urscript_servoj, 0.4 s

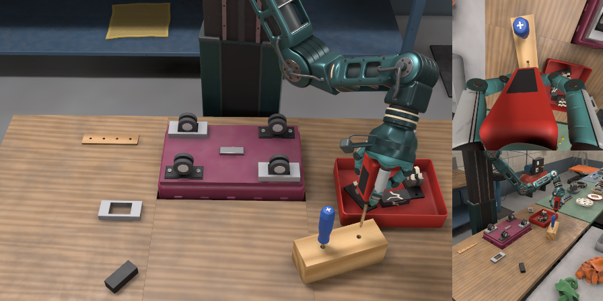R joints -53 34 87 -41 -98 -131, 438 339 227, 6 -7 -100, -98 19 -7, 31, tips 0 -30 151, 25 14 150, -11 6 147. Torso joints 838. Base. Camera 1216 163 1096, -69 -11 -72, -15 99 -1
servoj([-0.9283, 0.5851, 1.5265, -0.7116, -1.7146, -2.2917])
rq_move(201)
set_thumb([0.000, -0.030, 0.151])
set_index([0.025, 0.014, 0.150])
set_middle([-0.011, 0.006, 0.147])
set_torso([0.838])
set_base([0.000, 0.000, 0.0000])

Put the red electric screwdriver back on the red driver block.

servoj([-0.9266, 0.5736, 1.5054, -0.7096, -1.6881, -2.2717])
rq_move(199)
set_thumb([0.000, 0.017, 0.121])
set_index([-0.022, -0.017, 0.105])
set_middle([0.025, -0.017, 0.109])
